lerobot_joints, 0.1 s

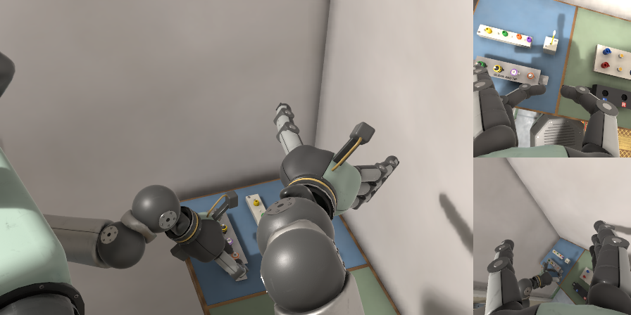R joints 57 46 -9 144 -84 -18 -123, 504 -108 1285, 73 62 -29, 49 -77 -40, 126, tips 0 -75 145, 23 74 147, 0 74 147, -23 74 147. L joints 6 20 -49 124 58 -82 79, 494 96 866, 59 -9 -80, -11 -99 4, 21, tips 0 22 129, 23 -100 131, 0 -17 130, -23 -100 131. Torso joints 757. Base. Camera 16 -624 1902, 41 62 -67, 84 -55 1
{"right_j1.pos": 56.7, "right_j2.pos": 45.6, "right_j3.pos": -9.0, "right_j4.pos": 144.1, "right_j5.pos": -83.9, "right_j6.pos": -17.9, "right_j7.pos": -123.5, "right_grip.pos": 100, "right_thumb_x.pos": 0.0, "right_thumb_y.pos": -75.3, "right_thumb_z.pos": 145.1, "right_index_x.pos": 23.0, "right_index_y.pos": 73.6, "right_index_z.pos": 146.7, "right_middle_x.pos": 0.0, "right_middle_y.pos": 73.6, "right_middle_z.pos": 146.7, "right_ring_x.pos": -23.0, "right_ring_y.pos": 73.6, "right_ring_z.pos": 146.7, "left_j1.pos": 6.5, "left_j2.pos": 20.0, "left_j3.pos": -49.2, "left_j4.pos": 123.9, "left_j5.pos": 58.3, "left_j6.pos": -81.5, "left_j7.pos": 78.9, "left_grip.pos": 17, "left_thumb_x.pos": 0.0, "left_thumb_y.pos": 21.8, "left_thumb_z.pos": 129.0, "left_index_x.pos": 23.0, "left_index_y.pos": -100.1, "left_index_z.pos": 131.5, "left_middle_x.pos": 0.0, "left_middle_y.pos": -16.9, "left_middle_z.pos": 130.2, "left_ring_x.pos": -23.0, "left_ring_y.pos": -100.1, "left_ring_z.pos": 131.5, "t1.pos": 757.1, "forward.pos": 0.0, "left.pos": 0.0, "turn_left.pos": 0.0}

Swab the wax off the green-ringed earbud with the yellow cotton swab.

{"right_j1.pos": 57.0, "right_j2.pos": 45.6, "right_j3.pos": -9.0, "right_j4.pos": 144.1, "right_j5.pos": -84.0, "right_j6.pos": -17.7, "right_j7.pos": -123.2, "right_grip.pos": 100, "right_thumb_x.pos": 0.0, "right_thumb_y.pos": -75.3, "right_thumb_z.pos": 145.1, "right_index_x.pos": 23.0, "right_index_y.pos": 73.6, "right_index_z.pos": 146.8, "right_middle_x.pos": 0.0, "right_middle_y.pos": 73.6, "right_middle_z.pos": 146.8, "right_ring_x.pos": -23.0, "right_ring_y.pos": 73.6, "right_ring_z.pos": 146.8, "left_j1.pos": 14.7, "left_j2.pos": 23.1, "left_j3.pos": -56.1, "left_j4.pos": 122.0, "left_j5.pos": 60.1, "left_j6.pos": -87.4, "left_j7.pos": 84.5, "left_grip.pos": 15, "left_thumb_x.pos": 0.0, "left_thumb_y.pos": 19.9, "left_thumb_z.pos": 129.1, "left_index_x.pos": 23.0, "left_index_y.pos": -102.9, "left_index_z.pos": 128.6, "left_middle_x.pos": 0.0, "left_middle_y.pos": -18.3, "left_middle_z.pos": 130.3, "left_ring_x.pos": -23.0, "left_ring_y.pos": -102.9, "left_ring_z.pos": 128.6, "t1.pos": 756.3, "forward.pos": 0.0, "left.pos": 0.0, "turn_left.pos": 0.0}
